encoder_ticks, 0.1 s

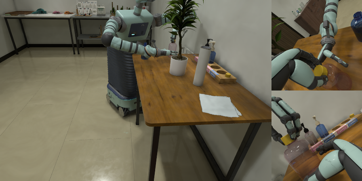R joints 86 60 -76 100 7 14 144, 581 11 803, -34 92 -21, 94 35 0, 81, tips 13 -7 104, 18 86 105, 3 85 105. L joints 113 60 -68 102 117 -70 24, 577 32 883, 0 0 -100, -44 90 0, 22, tips 16 -23 104, 20 -58 105, 5 -57 104. Torso joints 69. Base. Camera 1462 -926 1180, -71 50 -49, 57 82 2
3026,2729,1187,3190,2125,2212,3691,81,13,-7,104,18,86,105,3,85,105,3328,2730,1270,3210,3385,1252,2325,22,16,-23,104,20,-58,105,5,-57,104,69,0,0,2048

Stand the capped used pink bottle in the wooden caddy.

3029,2757,1178,3168,2114,2271,3679,81,12,-8,104,18,86,105,3,85,105,3333,2729,1271,3206,3391,1247,2326,7,18,-35,101,19,-52,103,5,-51,103,69,0,0,2048
